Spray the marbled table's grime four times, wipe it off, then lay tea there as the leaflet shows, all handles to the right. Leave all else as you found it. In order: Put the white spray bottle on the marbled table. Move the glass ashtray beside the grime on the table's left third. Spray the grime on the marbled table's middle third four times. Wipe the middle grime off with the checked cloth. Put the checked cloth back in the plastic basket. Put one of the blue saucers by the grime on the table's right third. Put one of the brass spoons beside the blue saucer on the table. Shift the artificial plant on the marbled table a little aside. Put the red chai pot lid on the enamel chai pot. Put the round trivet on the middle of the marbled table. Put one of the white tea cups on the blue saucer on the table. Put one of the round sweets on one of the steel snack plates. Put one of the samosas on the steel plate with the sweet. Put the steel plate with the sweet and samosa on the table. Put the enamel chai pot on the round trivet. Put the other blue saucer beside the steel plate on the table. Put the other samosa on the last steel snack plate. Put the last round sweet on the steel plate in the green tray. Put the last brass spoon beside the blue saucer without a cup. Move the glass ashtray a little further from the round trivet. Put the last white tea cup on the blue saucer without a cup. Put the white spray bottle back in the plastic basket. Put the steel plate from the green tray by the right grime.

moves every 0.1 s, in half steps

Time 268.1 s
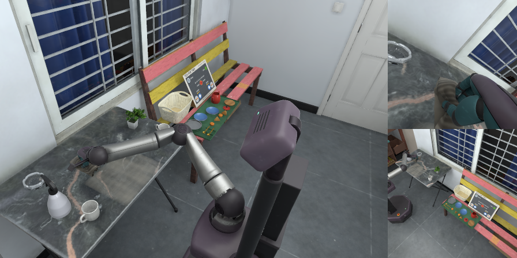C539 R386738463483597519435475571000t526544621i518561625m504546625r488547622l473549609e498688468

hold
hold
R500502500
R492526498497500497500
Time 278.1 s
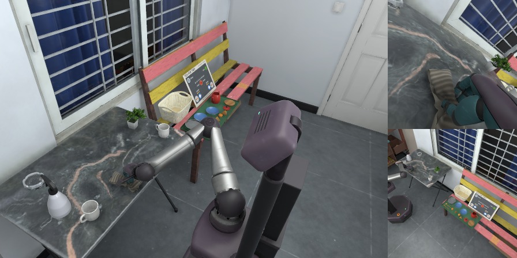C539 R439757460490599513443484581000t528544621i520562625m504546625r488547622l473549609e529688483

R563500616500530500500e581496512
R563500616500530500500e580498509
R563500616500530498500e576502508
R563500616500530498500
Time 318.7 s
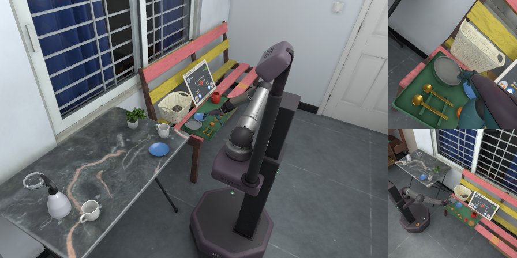C539 R553800641500600500412500547096t515469612i521624612m504624614r487625609l470620589e611687576

Rt501507505i502492507m501495504r500481506l501492507
Rt501513508i502486510m502488508r500436497l503459517
Rt502515508i502485509m502485509r502423472l507427500
Rt500512506m501487508r503440455l508429467
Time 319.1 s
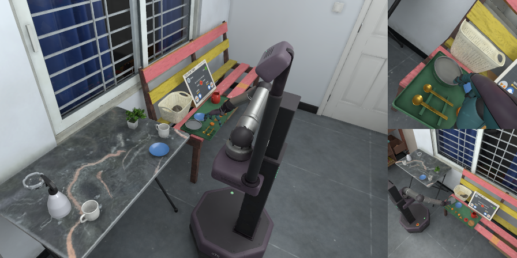C539 R553800641500600500412500547096t516483621i523610622m506612622r488553597l475562601e611687576

Ri501494503l505460457
Rr501494483l502490469
Rr500499495l500499492
Rt500506502i500491502m500493500r500500495l501500496
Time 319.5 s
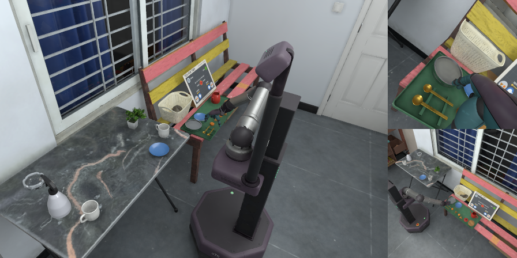C539 R553800641500600500412500547096t515487623i524606624m506607626r490540571l479539562e611687576

Rt500512501i500488501m500488499
Rt500512501i500487500
Rt500512500i500490499m500488500l500500499
Rt500511500i500489500m500487501r500500499
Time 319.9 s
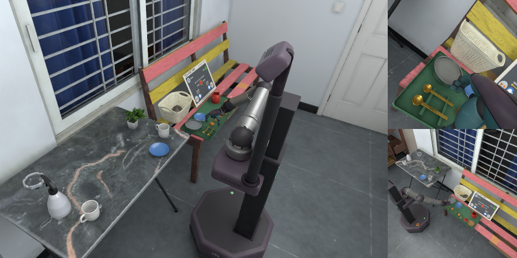C539 R553800641500600500412500547074t515502624i524590625m506592625r490540567l479539560e611687576

Rt500512500i500487500m500487500
Rt500512500i500487500m500488500
Rt500511500i500488500m500488500
Rt500510500i500488500m500488500
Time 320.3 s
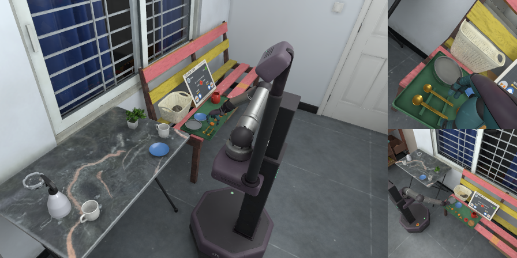C539 R553800641500600500412500547044t515516624i524574625m506576625r490540566l479539559e611687576

Rt500509500i500488500m500488500
Rt500510500i500495500m500495500
Rt500509500i500496500m500495500
Rt500501500m500498500
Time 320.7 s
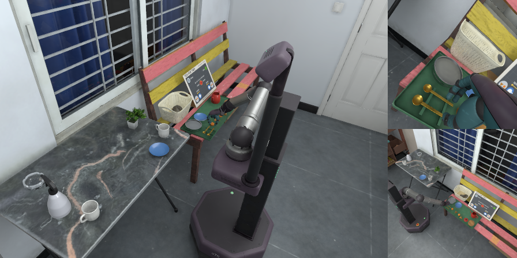C539 R553800641500600500412500547024t515527625i524565625m506567625r490540566l479539559e611687576

Rt500504499i499495499m500494499r500500498l500500499
Ri500499500m500499500r500500499l501500500
Rt501509498i499497499m500497499r500500499l500500499
Rt500501500i500501500m501500500r500500501l500500501
